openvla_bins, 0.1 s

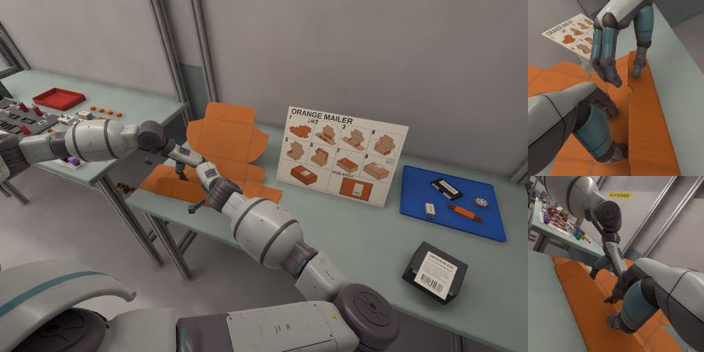R -210 30 963, -16 32 93, -37 -90 25, 40, tips 20 28 153, 30 89 154, 6 88 154. L -279 14 1061, 4 70 71, -100 9 -4, 66, tips 22 -15 153, 30 -101 154, 6 -102 154. Base. Camera 772, -3 -71 -71

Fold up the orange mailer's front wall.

129 128 129 128 128 128 86 129 127 128 128 128 128 128 128 128 128 128 128 128 128 128 144 128 128 128 129 127 128 128 128 128 128 128 128
